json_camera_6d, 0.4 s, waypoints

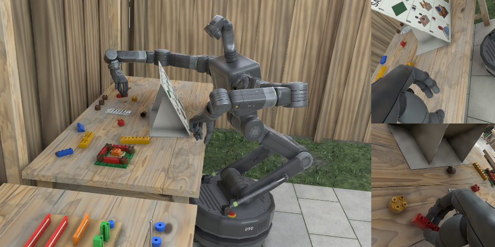R -362 -171 2119, -6 92 38, 63 33 -70, 10, tips 15 33 124, 23 59 125, 6 58 125, -9 40 61, -20 39 55. L 67 61 1480, -6 92 38, 54 35 -77, 28, tips 15 -25 124, 24 -68 125, 6 -68 125, -10 -40 66, -21 -39 60. Base. Camera 724, 6 -92 -38
{"right": {"position": [-0.362, -0.171, 2.119], "rotation": [0.772, -0.199, 0.604, 0.633, 0.330, -0.700], "gripper": 0.010, "thumb": [0.015, 0.033, 0.124], "index": [0.023, 0.059, 0.125], "middle": [0.006, 0.058, 0.125], "ring": [-0.009, 0.040, 0.061], "little": [-0.020, 0.039, 0.055]}, "left": {"position": [0.067, 0.061, 1.480], "rotation": [0.842, -0.155, 0.517, 0.536, 0.354, -0.766], "gripper": 0.028, "thumb": [0.015, -0.025, 0.124], "index": [0.024, -0.068, 0.125], "middle": [0.006, -0.068, 0.125], "ring": [-0.010, -0.040, 0.066], "little": [-0.021, -0.039, 0.060]}, "base": [0.000, 0.000, 0.000]}

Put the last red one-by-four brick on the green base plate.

{"right": {"position": [-0.354, -0.259, 2.078], "rotation": [0.809, -0.179, 0.560, 0.584, 0.341, -0.736], "gripper": 0.000, "thumb": [0.017, 0.054, 0.117], "index": [0.021, 0.048, 0.121], "middle": [0.006, 0.047, 0.120], "ring": [-0.010, 0.040, 0.058], "little": [-0.020, 0.039, 0.053]}, "left": {"position": [0.067, 0.061, 1.480], "rotation": [0.842, -0.154, 0.517, 0.536, 0.355, -0.766], "gripper": 0.028, "thumb": [0.015, -0.025, 0.124], "index": [0.024, -0.068, 0.125], "middle": [0.006, -0.068, 0.125], "ring": [-0.010, -0.040, 0.066], "little": [-0.021, -0.039, 0.060]}, "base": [0.000, 0.000, 0.000]}
